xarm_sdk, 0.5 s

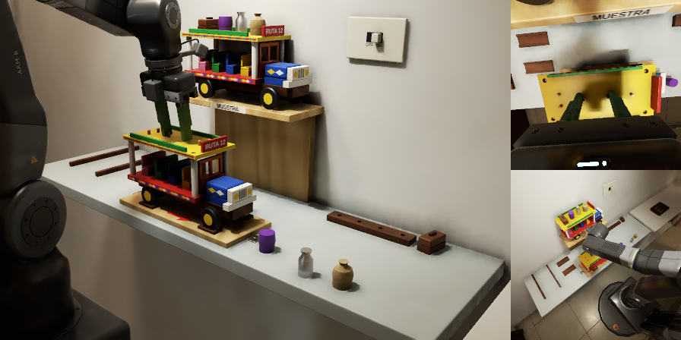R 417 32 967, 15 -1 -99, -3 -100 0, 50. Base. Camera -253 -732 1222, 73 61 -32, 64 -77 1
arm.set_servo_cartesian([416.8, 31.7, 966.7, 179.9, -8.9, -1.5])
arm.set_gripper_position(387)
base.move(0.0, 0.0, 0.0)

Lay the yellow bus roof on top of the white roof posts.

arm.set_servo_cartesian([417.3, 32.0, 963.7, 179.9, -8.9, -1.4])
arm.set_gripper_position(313)
base.move(0.1, -0.1, 0.0)
